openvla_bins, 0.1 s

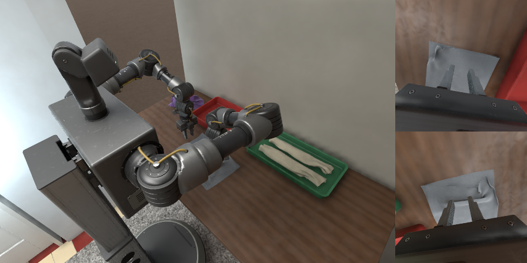R 100 159 1054, 8 73 68, -80 45 -39, 32. L -50 20 1206, 8 73 68, 80 -45 39, 32. Base. Camera 1755, -9 -72 -68

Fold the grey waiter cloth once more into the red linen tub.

125 129 126 129 129 127 75 125 129 126 129 129 127 74 128 128 128
